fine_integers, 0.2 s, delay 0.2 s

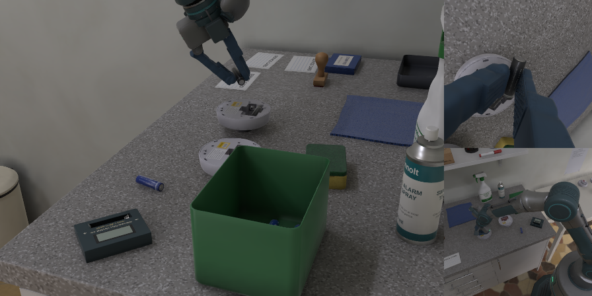R 720 3 99, 46 -1 -89, 87 -19 45, 12. Camera 306 -896 443, 34 82 -45, 92 -39 -3
71986,313,9912,21532,17676,5109,1160

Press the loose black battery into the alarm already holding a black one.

71969,-3460,8901,25777,13828,1192,786
